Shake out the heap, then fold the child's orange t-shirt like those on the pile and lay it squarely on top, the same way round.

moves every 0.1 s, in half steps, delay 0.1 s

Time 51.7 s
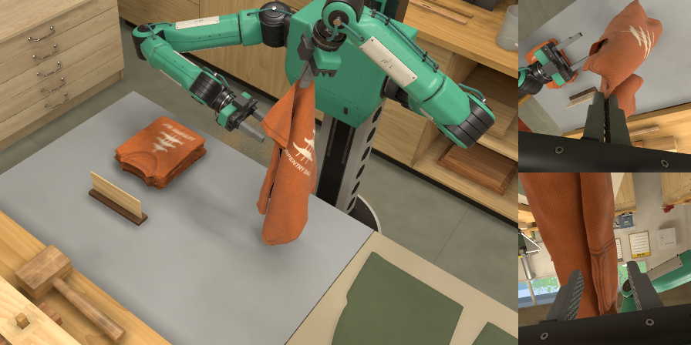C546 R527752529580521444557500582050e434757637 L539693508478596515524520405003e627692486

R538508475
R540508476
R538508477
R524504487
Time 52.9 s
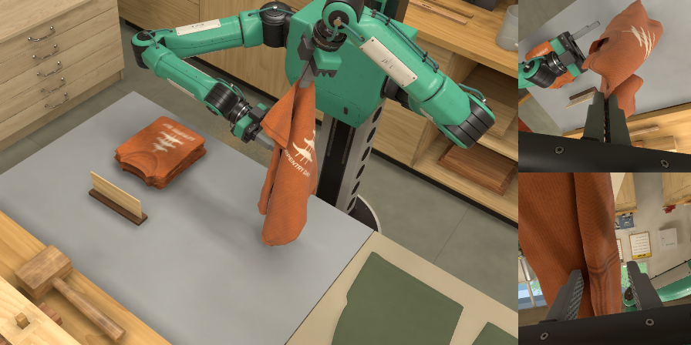C546 R537754522580521444557500582050e435755624 L539693508478596515524520405003e627692486

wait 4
R502498502500502500487
hold
R502500502500500500500
hold
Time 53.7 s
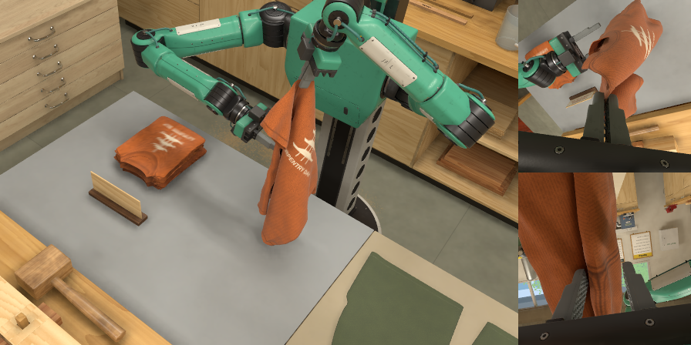C546 R537754522580520443558500582037e435754625 L539693508478596515524520405003e627692486

hold
hold
R504498503500500500488
hold
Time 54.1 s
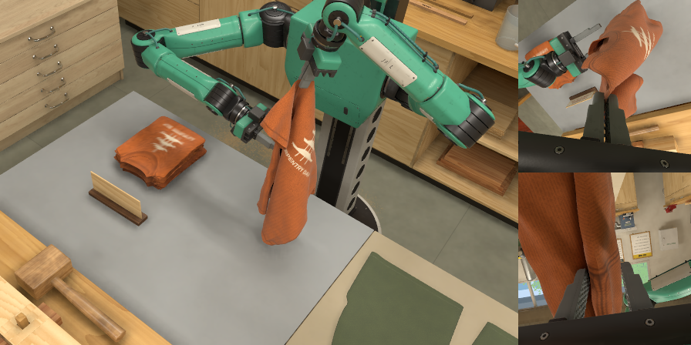C546 R537754522580520444558500582037e435754625 L539693508478596515524520405003e627692486

R502498500
hold
R502498502500500500487
hold
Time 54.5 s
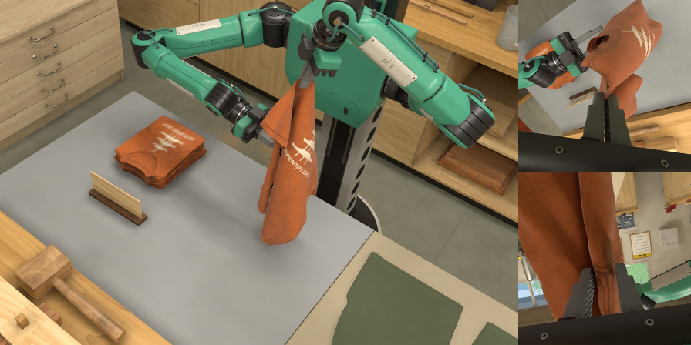C546 R537754522580520444557500582025e435754624 L539693508478596515524520405003e627692486

R502498502
hold
R502498500500500502494
R502498502500500502494
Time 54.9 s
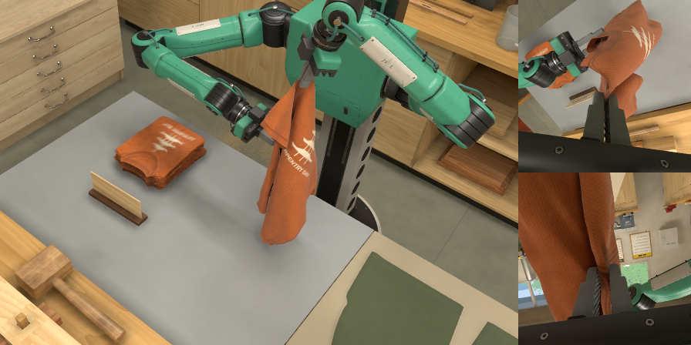C546 R537754522580520444557500582012e435754625 L539693508478596515524520405003e627692486

R502498502500500500500
R502500502500500500495
hold
hold
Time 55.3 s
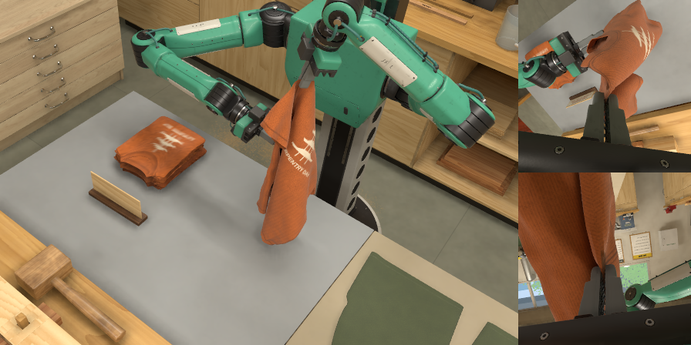C546 R537754522580521444557500582003e435754625 L539693508478596515524520405003e627692486

hold
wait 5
R500494502502500502500 L506500499503488496500
R497492504503500505500 L510500498507474495500
R493492507505500509500 L511500496509468495500e514494502
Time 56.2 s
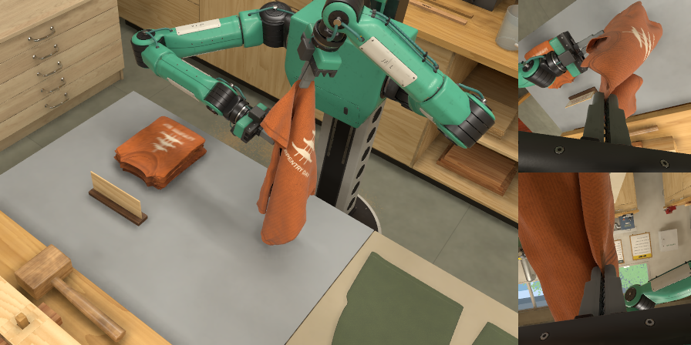C546 R536754522580522444557500582002e435754624 L539693508479597515527521406003e627692486

R491490509507500509500 L511500496509466495500
R489488508506500511500 L510500498507466495500
R486488510506500511500 L511500496507468495500
R484486512508500511500 L513500496509468495500
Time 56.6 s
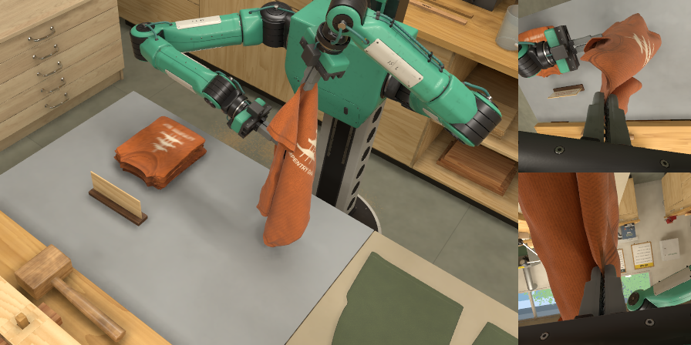C546 R534752523578529445557500582002e434748626 L541694507479596516550524417003e631691486

R482484513508500511500 L513500496509468495500e514496502
R480480513508500513500e497460510 L513500496509468495500e514494504
R478478515510500516500 L511500496509468495500e512496504
R473476516510500516500 L511498496509466495500e512496502
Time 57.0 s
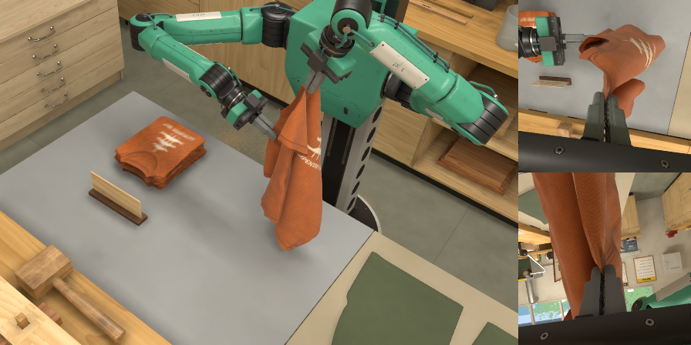C546 R531750525576537447557500582002e433741628 L543694505479596516566527430003e634690487

R471474518510500516500 L511500496509466495500e512496502
R469470518510500516500 L511500496507468495500
R469466518512500516500 L511500496507468495500
R467462517512500516500 L511500496509468495500
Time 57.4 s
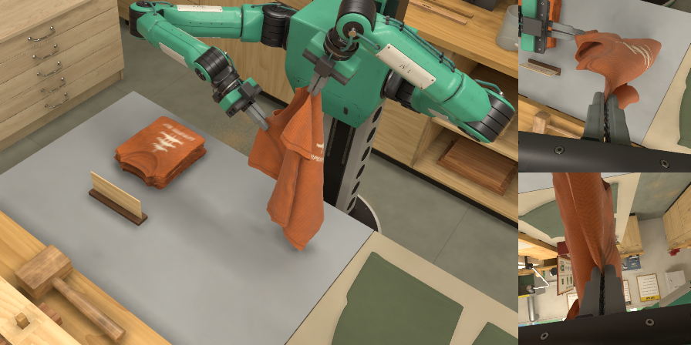C546 R524744529570551450558500582002e433732631 L545695504478596517584527453003e637689488

R469460518512500516500 L513500496509468495500
R469456516512500516500 L513500496509468495500
R469454516512500518500 L510500498509468495500e511492506
R470452514512500518500 L510500498509468495500
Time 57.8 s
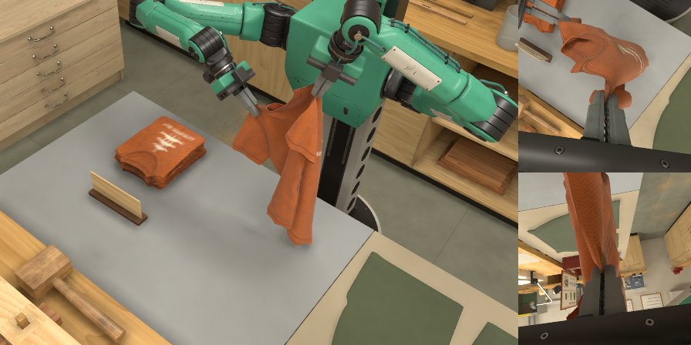C546 R516736532564563455558500582002e434724633 L547695502478596518594526476003e640689488

R470450512512500516500 L511498496507468495500
R474448510512500516500 L511500494507468495500
R476448511510500518500 L511500496509468495500
R479450507510500518500 L511500496509468495500
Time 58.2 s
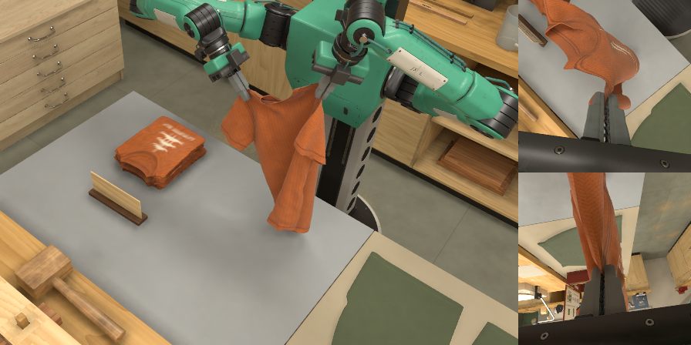C546 R510725534556574461558499582002e436716631 L549695501477596517597523501003e643688489

R481450505510500516500e517452482 L511500496509468495500e511492506
R483452504510500516500 L511500496509468495500
R487454504510500516500 L513500496509468495500
R490458502510500516500 L513500496509468495500
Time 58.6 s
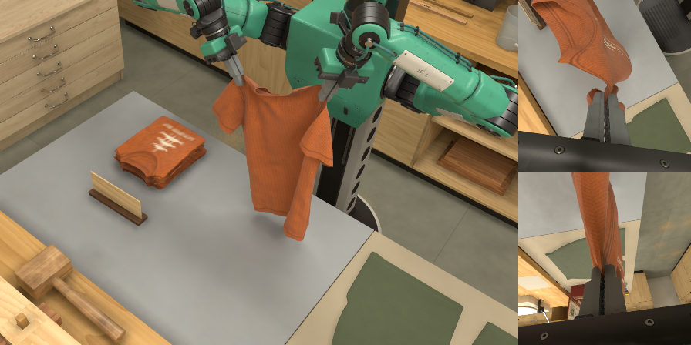C546 R505715535547582467557500582002e439706628 L551696500476595518595519525003e647686490

R490460501510500514500 L511500496509466493500
R492462499510500514500 L509500495507466493500
R494464499508500513500 L508500497507468495500e511494506
R498468500508500511500 L510500498509468495500e513494506
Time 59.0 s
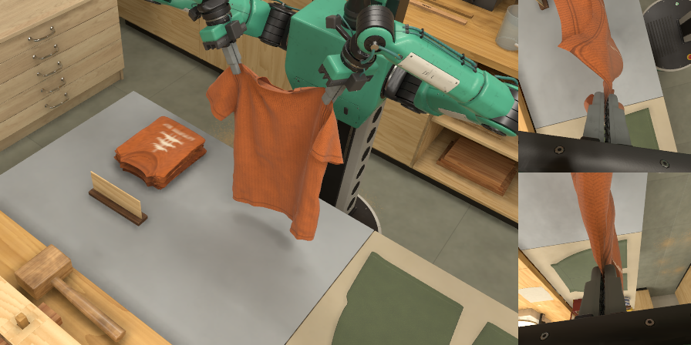C546 R503706535538589474557500582002e443698623 L553696498476595518586512549003e649686490

R500470498506500511500 L513500496509468495500e511496506
R501474496506500511500 L511500496509468495500e509496505
R501474496506500511500 L511500496509468495500
R502478498505502509500 L511500496507468495500
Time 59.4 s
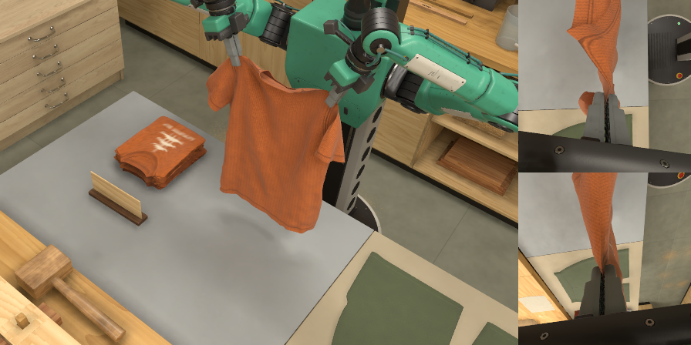C546 R502700534530593479557500582002e448692619 L555697497475595518573506568003e652685492

R502482498503502507500 L508500497507470495500
R502490500503500505500 L506498501505482497500
hold
R500498502 L500498502500498500500
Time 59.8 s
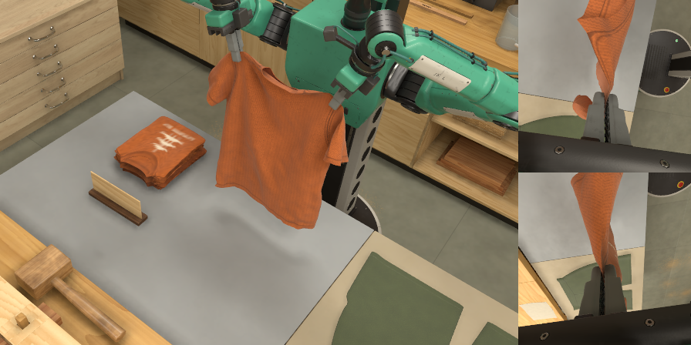C546 R503697533525595482558500582002e451688616 L556697496475595518558500582003e654684493

hold
hold
hold
L502498502
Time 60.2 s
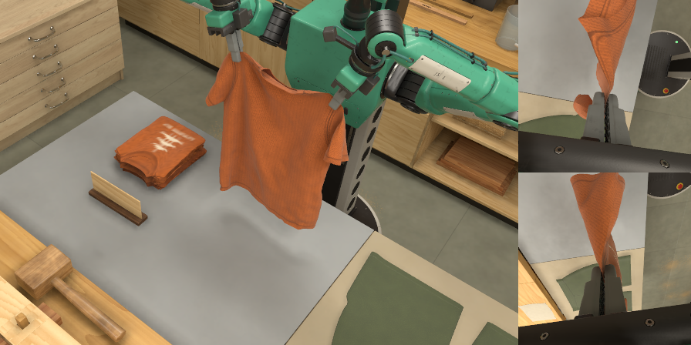C546 R502697533525595483558500582002e451688616 L556697496475595518557500582003e654684493

hold
R499500504
hold
hold
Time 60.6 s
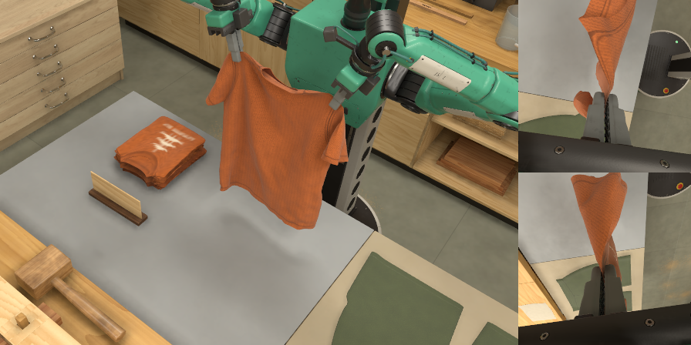C546 R502697533525595482558500582002e451688616 L556697496475595518557500582003e655684493

hold
hold
hold
hold
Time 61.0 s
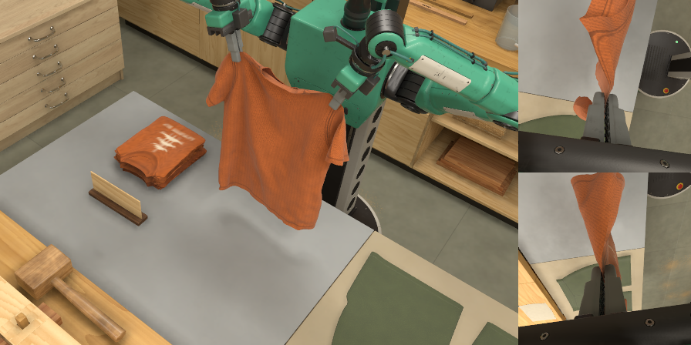C546 R502697534525595482558500582002e451688616 L556697496475595518557500582003e655684493

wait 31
R485488490488500510500 L496490483485500506500
R468466471476500525500 L486468459470500514500e501484510
R452396444461500533500e537448495 L467396435456500524500e478458525
R446340427455500534500e559430484 L453338424451500531500e453442533
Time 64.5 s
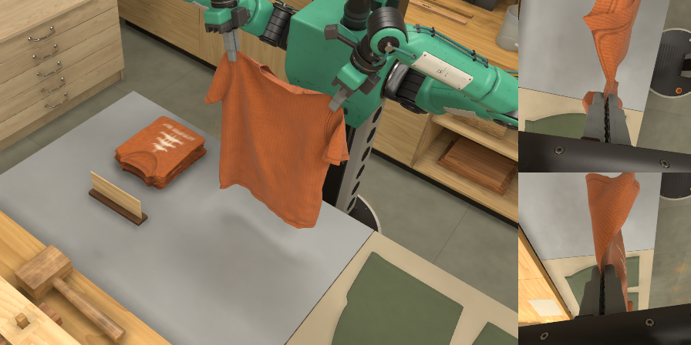C546 R499694530518595475557511581002e452686617 L555694491471595508557511581003e655683494

R463374450466502523500 L465374450466500523500e458458524
R490468488489502508500 L490468488489498506500e487492504
R523610534518500487500 L521608533518498487500e532542474
R547704568538500473500 L545704567538500473500e559578456
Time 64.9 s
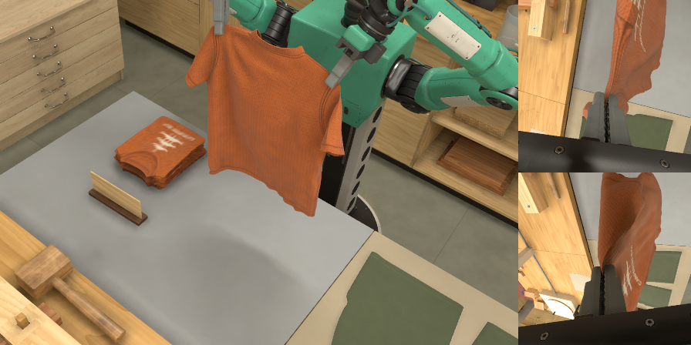C546 R492673521503589455554536576002e460677615 L548673481457590487554536576003e649675498

R536660556531500478500 L537660554531500478500e543562468
R513544520511500494500 L513546520509500493500e510518489
R475388464475500517500 L475388466475500519500e471462518
R448294426451500533500 L448292428450500535500e442430536
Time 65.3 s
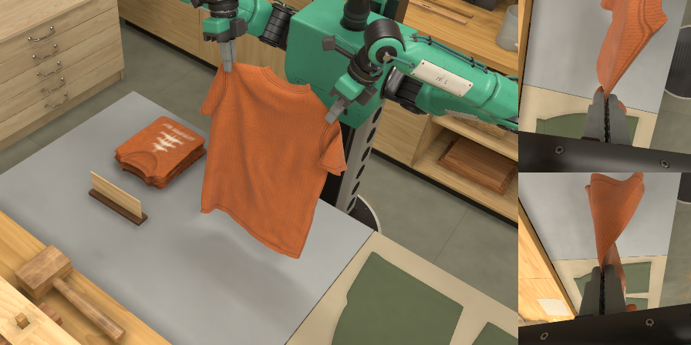C546 R497701529514595472557516581002e450688618 L554701489469595503556516581003e657686493

R458336443459500528500 L460334444460500526500e451444531
R485452482484500512500 L487452482487500508500
R515610522518500488500 L513610522518500487500e524542473
R535706550538500473500 L533706549538500473500e547576456
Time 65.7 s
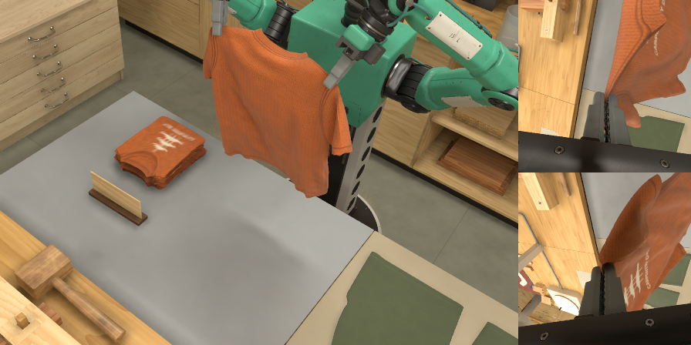C546 R491673519499587450552543574002e459677616 L547673479454587482552542574003e650676498

R528664545532500476500 L530664543531500478500e537560467
R513560524 L515560522
R503492507500500500500 L503492507498500502500
R495478495495500505500 L497478495493500503500
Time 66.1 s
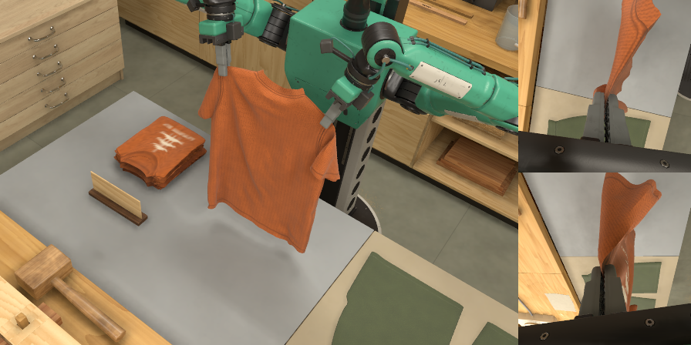C546 R495702525511594467556521580002e449689618 L551702485466594499556521580003e657686492

R488476482493500505500 L488476484493500505500
R485478480493500505500 L485478480493500505500
R490486488 L490486486
R498492500498500502500
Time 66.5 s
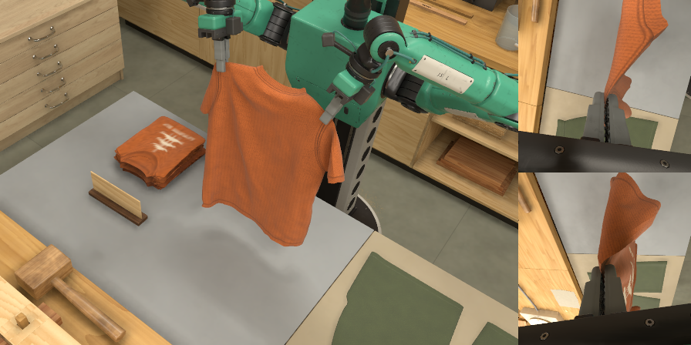C546 R493698522508593463556526579002e451688617 L550698483463593495555527579003e655685492

hold
hold
hold
hold
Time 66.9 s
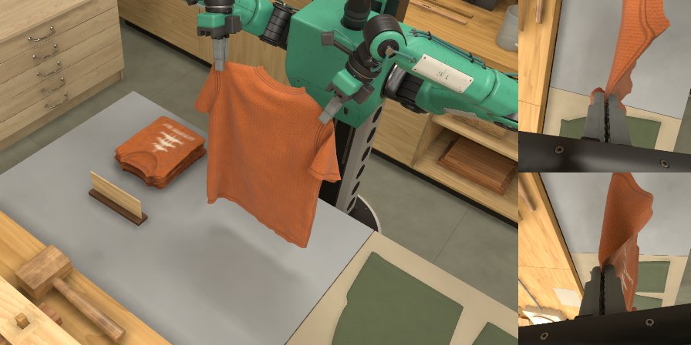C546 R493697522507592463555527579002e451688617 L549697482462592494555527579003e655685492

hold
hold
hold
hold
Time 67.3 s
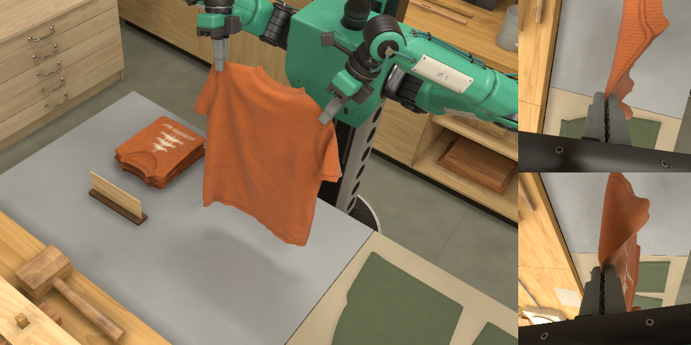C546 R492697522507592463555527579002e451688617 L549697482462592494555527579003e655685492

hold
hold
hold
hold
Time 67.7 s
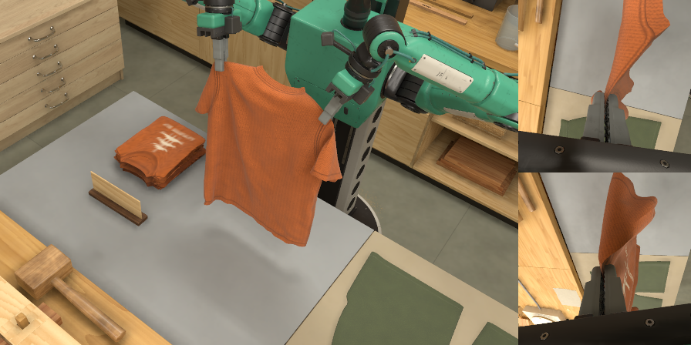C546 R493697522507592463555527579002e451688617 L549697482462592494555527579003e655685492

hold
hold
hold
hold
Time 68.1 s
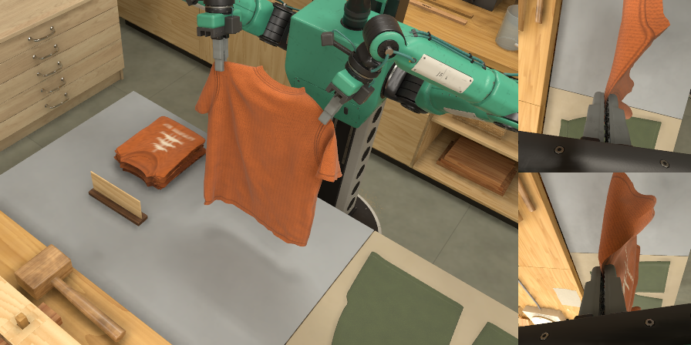C546 R493697522507592463555527579002e451688617 L549697482462592494555527579003e655685492

hold
hold
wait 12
R502500502
Re496494501 Le500492498
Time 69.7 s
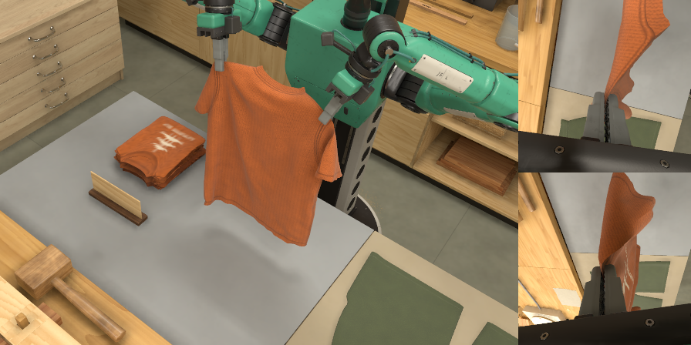C546 R493697522507592463555527579002e451688617 L549697482462592494555527579003e655685492

Re492486503 L499500504e505486495
Re489484504 Le505482493
Re488484502 Le505482493
Re488482502 Le507478491
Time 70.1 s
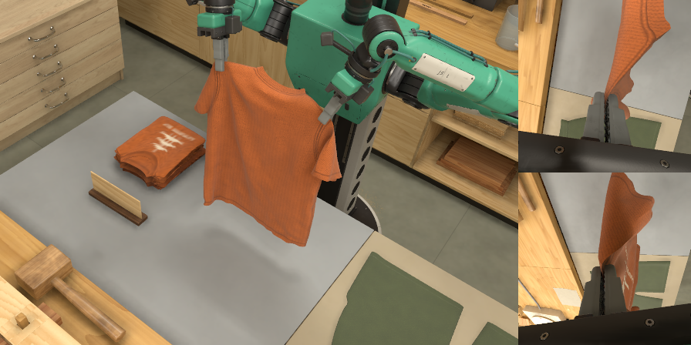C546 R493697522507592462555528579002e450685617 L549697482462592494555527579003e656682492

Re488480502 Le507476491
Re488480502 Le505476491
Re490482502 L502498502e505478493
Re490482502 Le503480492
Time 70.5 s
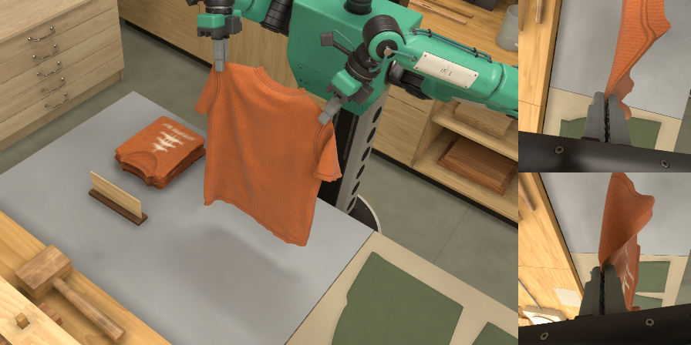C546 R493697522507592463555527579002e447680618 L549697482462592494555527579003e658677490

Re492486501 Le503484492
R499496504e494488501 L500496502e501486494
Re496494499 Le499490496
hold
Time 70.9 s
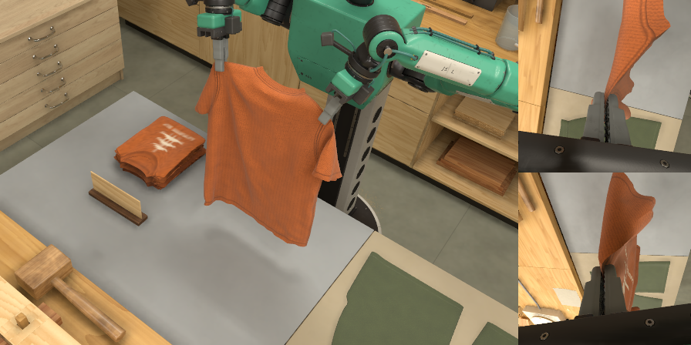C546 R493697522507592463555527579002e446677619 L549697482462592494555527579003e660673489

hold
hold
R502496502
hold
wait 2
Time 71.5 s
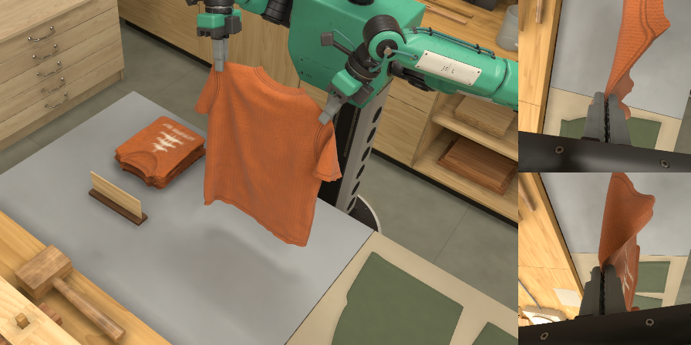C546 R493697522507592463555527579002e445676619 L549697482462592494555527579003e660673489

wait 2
R490498486493500503500 L490498488495500503500
R480498471489500506500 L478498470491500507500
R470500457489500508500 L468500457489500508500
R463502448489500508500 L463502448487500508500e473502492
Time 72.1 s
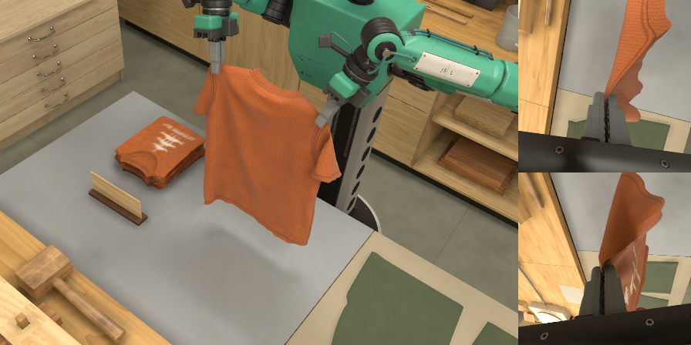C546 R490697519505591459555532578002e445677618 L547697479460591491555531578003e659673489

R456502439489500508500 L456502439487500508500e467500491
R451502434487500508500 L453502434489500508500e459504488
R450504428487500508500 L448504430489500508500e453508487
R447506423487500508500 L447506423487500508500e449510486
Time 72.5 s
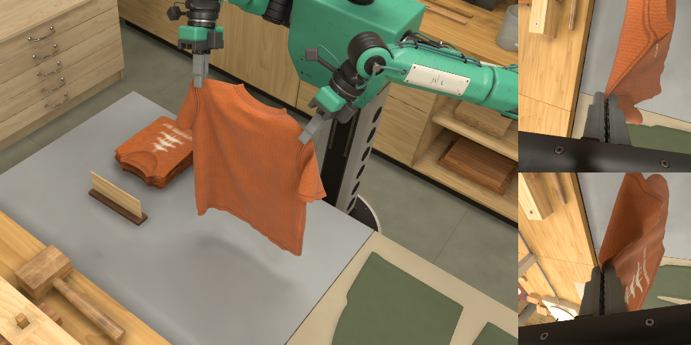C546 R480698504500587451552542574002e446678613 L536698464454587484553541574003e652674487

R443506419489500508500 L443506419487500508500e443512486
R443506421489500508500 L445508419489500508500e442514485
R445508421487500508500 L445508421489498508500e439516487
R445510421487500508500 L445508421487498508500e439518489
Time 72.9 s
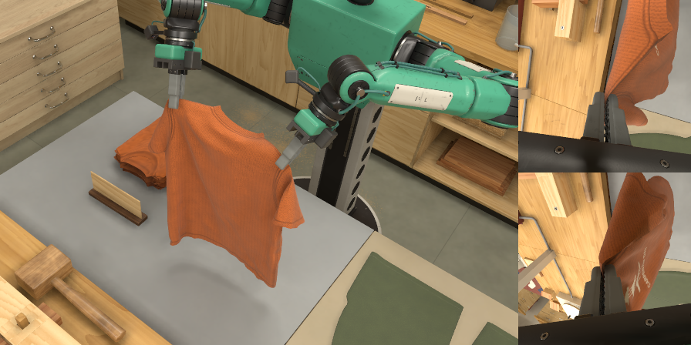C546 R468700486495583445549550571002e449681605 L524700447450583477550550571003e642676484

R446510425487502508500 L448510426487500508500e439520491
R449512432487502508500 L452512430487500508500e441524491
R456512439487500508500 L457512437486500510500e447524492
R462514444487500508500 L460512446486500510500e453522493
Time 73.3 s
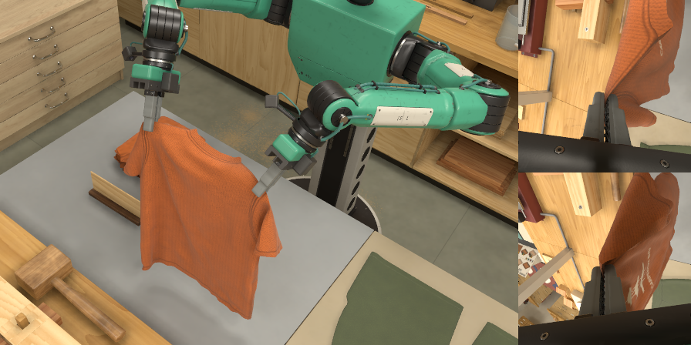C546 R456703471490578438547558566002e453685595 L513703431445578470547559566003e630679482

R469514453487500508500 L468516455487498508500
R475518464489500508500 L475518464489498508500
R486526484491500507500 L487526482
R500534500 L498532500
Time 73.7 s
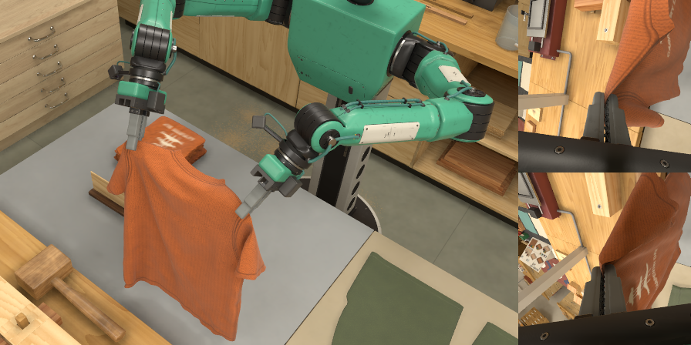C546 R450707461486572432543566561002e455689589 L506707421441572464543566561003e623684481

R512534518500500500500 L512534518
R518532529502502498500 L520532529500500498500
R523532536 L523532536e525502498
R525536538502500500500 L523534536500500498500
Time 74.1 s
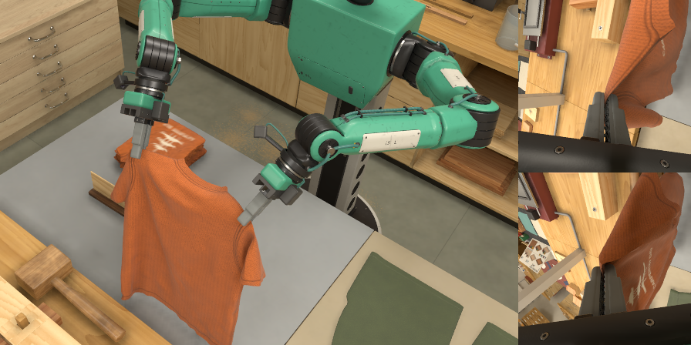C546 R452715464485572432543567561002e452692592 L509715425441572463543566561003e627687480

R525540538504500499500 L525538538500498498500
R525542538 L525542538502498498500
R528544541504502499500 L528544541502500498500
R530544543e484508526 L530546545503500496500
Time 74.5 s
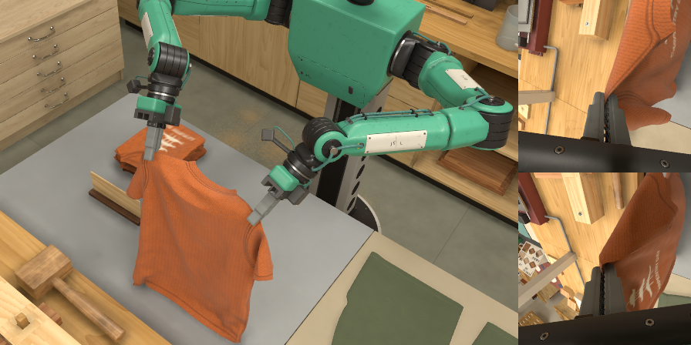C546 R457724472485573433544565562002e447695598 L514724432442573463543565562003e635687479

R531546547 L531546547
R531548549502500500500 L531548547e528506500
R533552549504500499500 L531552549500500498500
R533554549 L533554549503500496500
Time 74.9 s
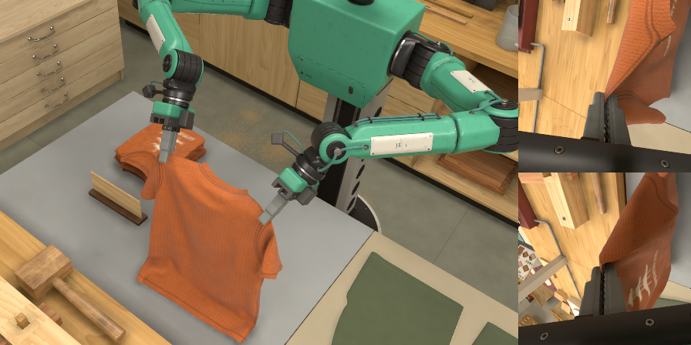C546 R464734481485574435544564563002e444696605 L520734441443574464544564563003e643689479

R535556552502502498500 L535558552503498496500
R535556552502502500500 L535556552
R537558554504500501500 L537556554500500498500
R538560556e489518517 L536558556503500496500e522516499
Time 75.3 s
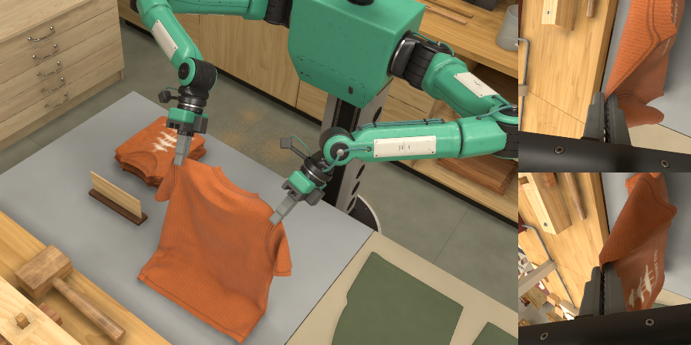C546 R471747491485575436545563564002e440700610 L528747452445575464545563564003e650692479

R539560554502500498500 L537560554e520518499
R538562556504502499500 L536562556e520524499
R538562556 L538564556502500498500e520526499
R540562556 L538562556503498496500
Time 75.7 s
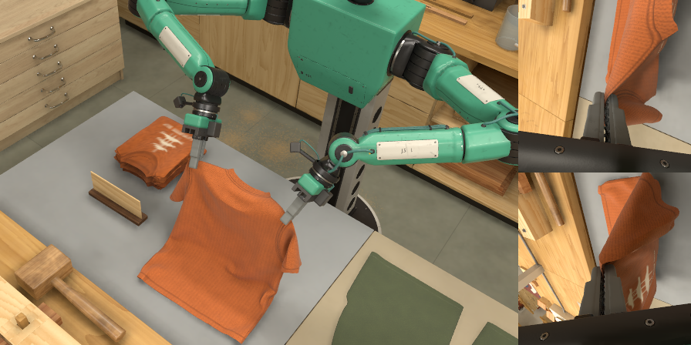C546 R479760503485577438546561565002e438704614 L536760463446577465545561565003e656696479

R538560556502500500500 L538560556
R538562558504500499500 L538564558501500496500
R538562556 L538562556
R538562556504502501500e498534500 L538562556503500496500
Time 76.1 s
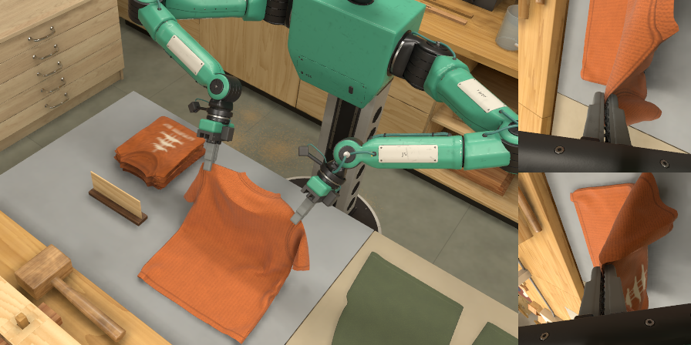C546 R487773514485578440546560566002e437711616 L544773475448578465546560565003e660702479

R538560556e500532498 L539562554e506534499
R539560554502500498500e500534498 L539560554502498498500e504530499
R537558554502500498500 L537558554500498498500
R535560554504502499500 L537558554501500496500
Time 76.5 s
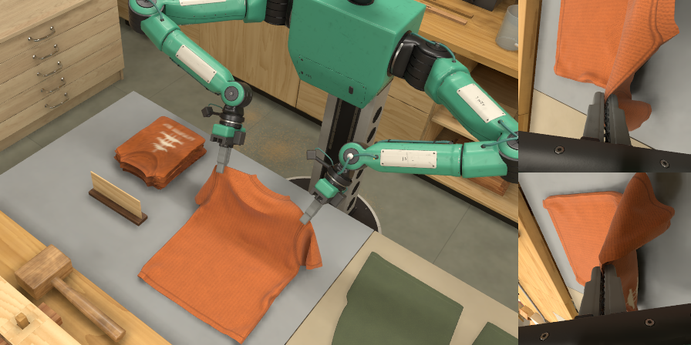C546 R495785524485579441547559566002e436718617 L551785485450579466546558567003e663709479

R535556552 L535558552503500496500
R535554550502500500500 L533556549
R535552550502500500500 L533554549500498498500
R533552547504500499500e507538493 L533552547501500496500
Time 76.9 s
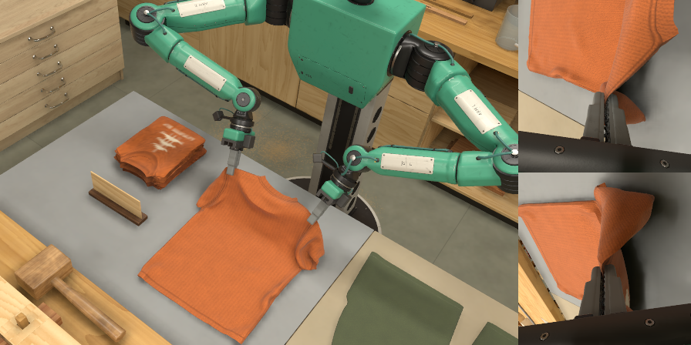C546 R503798536485580443547557567002e437728617 L559799496451581466547557567003e664718479

R530550545e509536493 L532550545
R528546543502502500500e509538493 L530548543502500498500
R528544541502502500500 L528544541502498498500
R528544541 L526542540501498496500e488534500
